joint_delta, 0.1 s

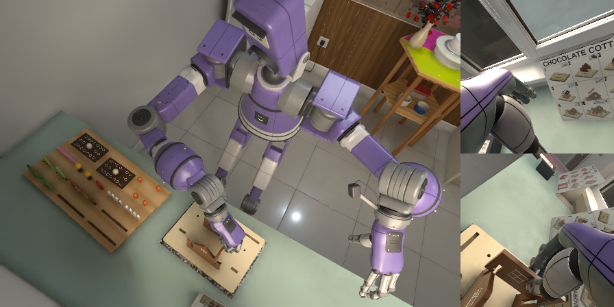R joints 96 18 -78 95 70 -59 -12, 488 111 142, 17 0 -99, 11 99 2, 2, tips 15 37 124, 24 54 126, 6 55 125, -10 42 56. L joints 100 69 -32 109 62 -114 50, 463 399 397, 0 0 -100, -86 -50 0, 96, tips 15 12 123, 21 -106 124, 4 -106 125, -13 -107 122. Torso joints 436. Base. Camera 802 145 1057, -55 -16 -82, -47 87 14

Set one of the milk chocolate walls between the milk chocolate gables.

R485496491487490509492498t501513495i498493497m500493497r500500500
